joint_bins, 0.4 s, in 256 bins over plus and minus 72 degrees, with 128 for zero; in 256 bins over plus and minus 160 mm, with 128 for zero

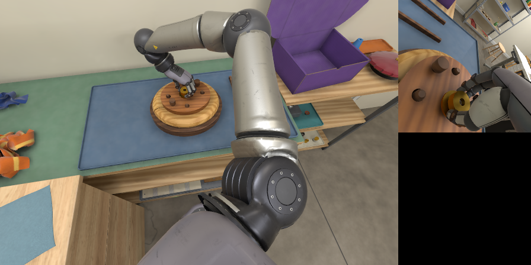R joints 117 46 42 80 111 104 -4, 450 -329 122, 0 -1 -100, -90 -43 0, 26, tips 12 20 104, 18 58 105, 3 59 106, -10 53 102. Torso joints 754. Base. Head -45 61. Camera 97 -48 609, 34 -34 -87, -71 -70 0

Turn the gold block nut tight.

124 138 130 113 164 120 190 35 128 128 128 128 128 128 128 128 128 128 128 128 128 128 128 128 128 128
